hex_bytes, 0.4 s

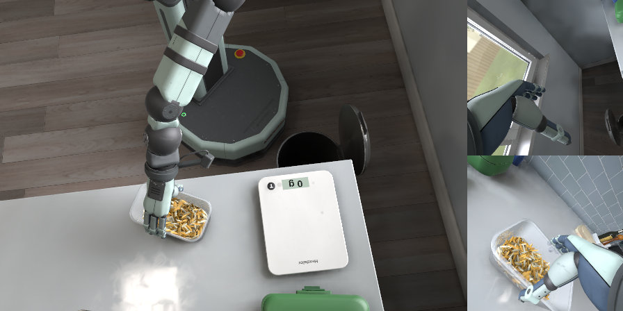R -206 927 246, 3 100 -1, -34 0 -94, 81, tips 13 -12 101, 18 95 99, 3 90 105, -11 95 99. L 284 652 619, 0 100 0, -77 0 63, 81, tips 13 10 103, 18 -89 104, 3 -89 105, -11 -90 102. Camera 1893, -7 93 37, 100 8 0

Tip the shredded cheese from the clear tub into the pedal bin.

8008008008008008000F28088378017F37CC8188007C480D8007E4802801800800800800800000800800800800800800800800800800800800
